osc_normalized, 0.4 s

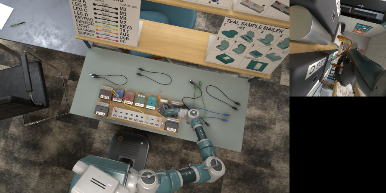R 463 -187 944, 63 63 -46, -70 71 2, 1, tips 18 35 106, 19 56 108, 7 46 62, -10 44 55, -22 42 50. Base. Camera 296 -117 2155, 16 4 -99, 23 -97 -1

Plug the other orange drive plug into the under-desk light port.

[-0.002, 0.000, -0.055, 0.000, 0.000, 0.000, 0.99, 0.000, 0.000, 0.000, 0.000, 0.000, 0.000, 0.000, 0.000, 0.000, 0.000, 0.000, 0.000, 0.000, 0.000, 0.000, 0.000, 0.000, 0.000]
